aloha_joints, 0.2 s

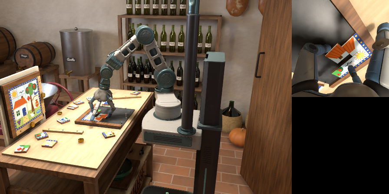R joints 72 -95 18 122 5 30 21, 466 -30 867, 19 0 -98, 98 0 19, 80, tips 0 -50 158, 124 0 138, 0 48 157, -124 0 138. Torso joints 570. Base. Camera -165 1301 1510, 24 -90 -35, -97 -26 0
[1.248, -1.664, 0.318, 2.126, 0.086, 0.517, 0.364, 0.50, 0.000, -0.050, 0.158, 0.124, 0.000, 0.138, 0.000, 0.048, 0.157, -0.124, 0.000, 0.138, 0.570, 0.000, 0.000, 0.000]

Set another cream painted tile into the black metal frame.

[1.225, -1.632, 0.344, 2.087, 0.094, 0.524, 0.351, 0.48, 0.000, -0.048, 0.158, 0.124, 0.000, 0.138, 0.000, 0.049, 0.157, -0.125, 0.000, 0.138, 0.570, 0.000, 0.000, 0.000]
